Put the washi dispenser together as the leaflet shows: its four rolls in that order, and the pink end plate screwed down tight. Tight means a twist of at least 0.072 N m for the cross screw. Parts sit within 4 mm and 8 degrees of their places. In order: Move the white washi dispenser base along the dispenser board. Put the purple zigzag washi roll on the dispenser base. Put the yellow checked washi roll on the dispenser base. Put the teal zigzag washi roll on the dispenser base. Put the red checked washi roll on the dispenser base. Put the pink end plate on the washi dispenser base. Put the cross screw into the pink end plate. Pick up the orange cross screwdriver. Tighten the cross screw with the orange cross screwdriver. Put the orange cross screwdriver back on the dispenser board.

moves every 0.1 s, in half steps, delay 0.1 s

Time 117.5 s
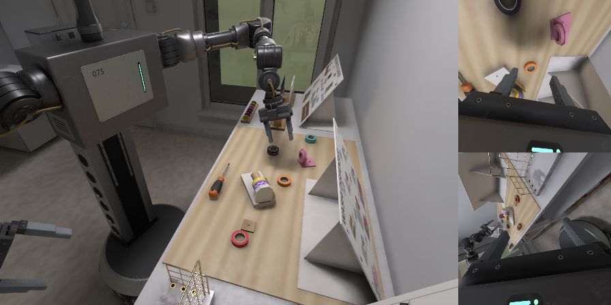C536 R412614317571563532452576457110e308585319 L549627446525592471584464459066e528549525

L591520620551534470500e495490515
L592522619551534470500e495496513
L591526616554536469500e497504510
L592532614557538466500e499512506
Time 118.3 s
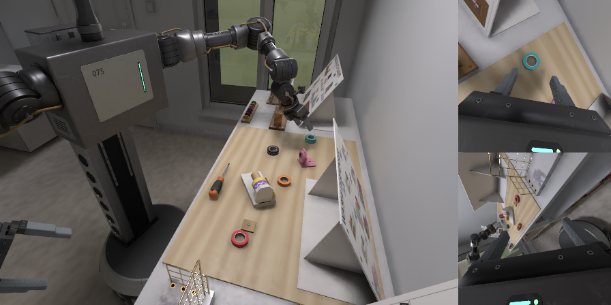C536 R412614317571563532452576457110e308585319 L582640487561578515536490407066e527553527

L523534525529518483500e503542495
L510514512511508492500
hold
hold
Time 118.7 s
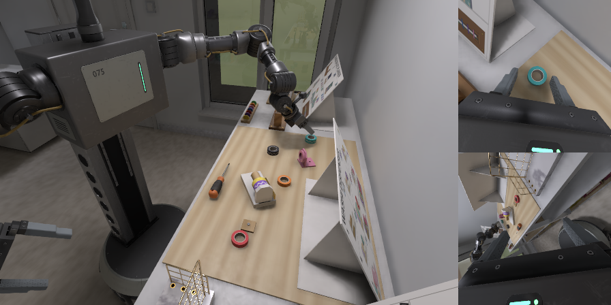C536 R412614317571563532452576457110e308585319 L585644490568571519527499404066e528558527

hold
hold
L500500500
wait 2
L513518493
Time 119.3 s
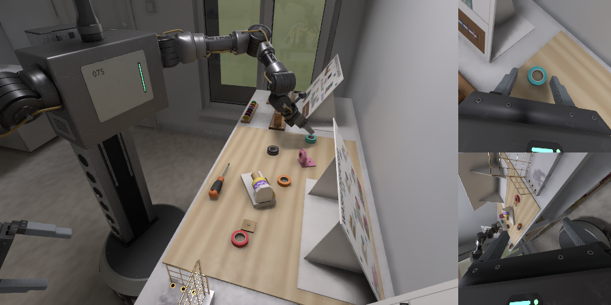C536 R412614317571563532452576457110e308585319 L585644490568571519527499404066e528558527

L525538490
L528548489
L522546493
L513540497500500500500
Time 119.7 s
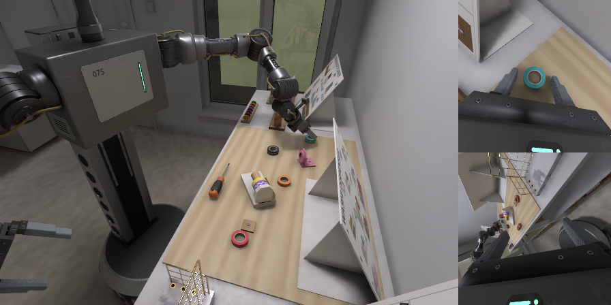C536 R412614317571563532452576457110e308585319 L590652489568571519527500404066e529563523

L508534502
L504520500
hold
L500500500
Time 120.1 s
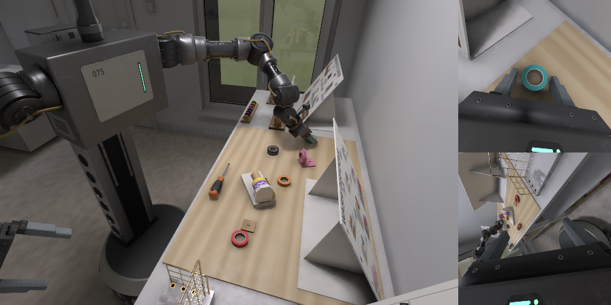C536 R412614317571563532452576457110e308585319 L591656489568571519527500404066e529565522

L499500502500500500477
hold
hold
hold
hold
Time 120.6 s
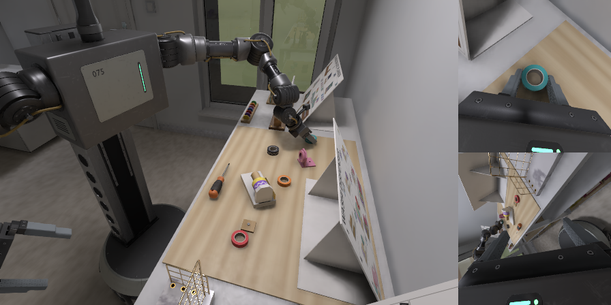C536 R412614317571563532452576457110e308585319 L591656489568571519527500404049e529565522

hold
L500498500500500500493
L500498500500500500504
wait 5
L491470495497498501500
L478438486494494504500e502464510
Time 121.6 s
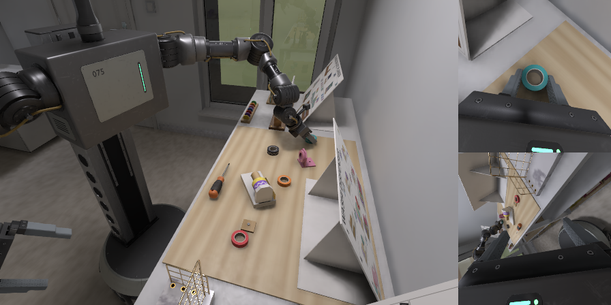C536 R412614317571563532452576457110e308585319 L591655489568571519528500404049e529565522

L454420468475480514500e502448510
L427424450455464527500
L404440433444454535500
L390454424443452538500
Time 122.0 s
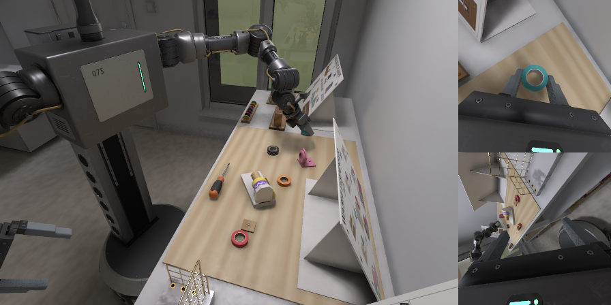C536 R412614317571563532452576457110e307585319 L578641480554583511547481414049e528556525

L383470416446454535500
L383480412447456534500e498488504
L382490409450460533500e499496502
L383496407448460532500e499504502
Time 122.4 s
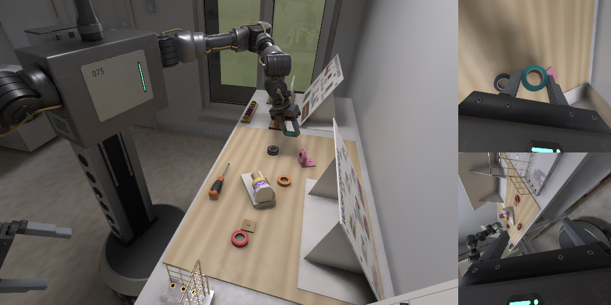C536 R412614317571563532452576457110e307585319 L556636463534594492575468442049e528553526

L386504406451462531500
L387510405448460532500
L391514402447460534500
L394518399444456535500
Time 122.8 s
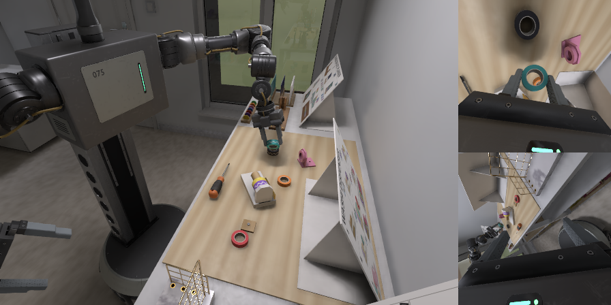C536 R412614317571563532452576457110e308585319 L535637445521592468592470476049e528559526

L404524397439454536500
L416530399436452537500e489586512
L442534415443456534500e484588514
L466530431452464527500
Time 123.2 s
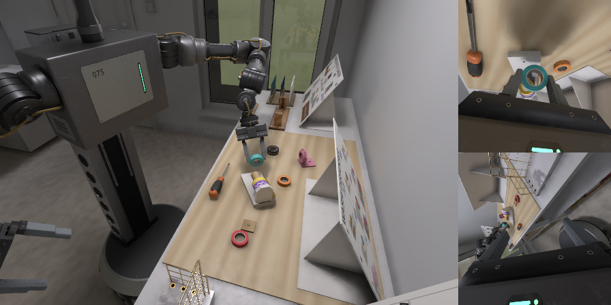C536 R412614317571563532452576457110e308585319 L519643425516578440599491514049e527573526

L486520461471478517500
L495508484
hold
L498500499498500499500
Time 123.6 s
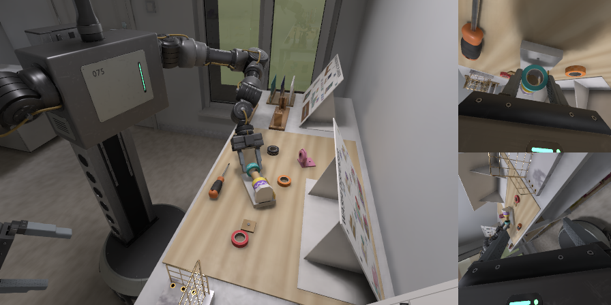C536 R412614317571563532452576457110e308585319 L517645420517571432597500524049e525580527

hold
hold
hold
L503502490
L503502481
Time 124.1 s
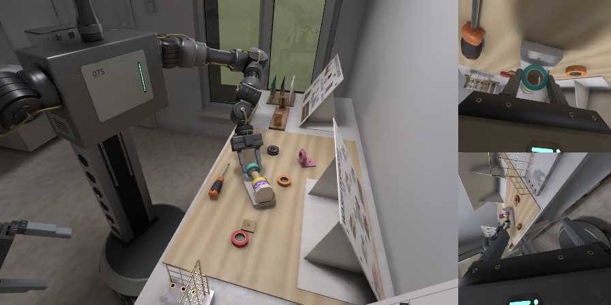C536 R412614317571563532452576457110e308585319 L517645420517571431597500524049e525581527

L504502475
L506500476
L508498471
L508498462
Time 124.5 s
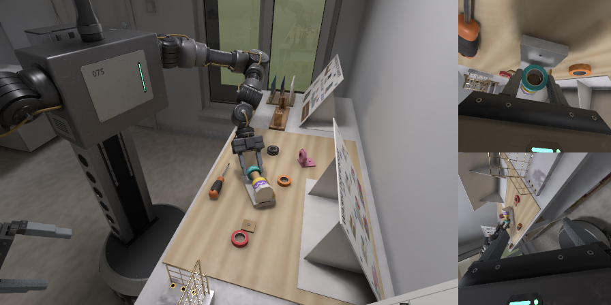C536 R412614317571563532452576457110e308585319 L518646416517571432597500524049e526581523

L509500455
L511500456
L508500466
L506500476
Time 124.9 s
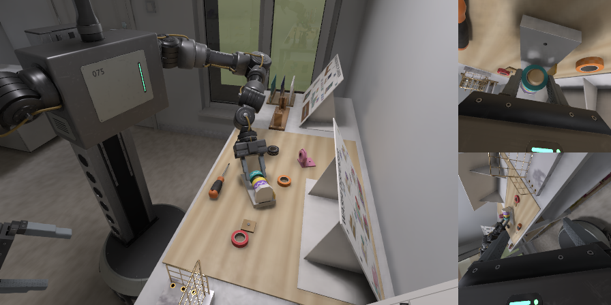C536 R412614317571563532452576457110e308585319 L521646408517571431597500524049e528582514

hold
L500500496
hold
hold
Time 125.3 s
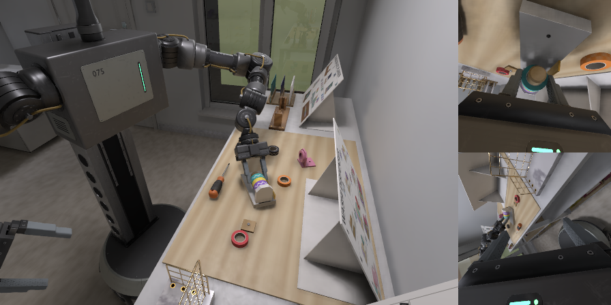C536 R412614317571563532452576457110e308585319 L521646406517571432597500524049e528582513

L500500496500500500510
L500500496498500499508
hold
hold
hold
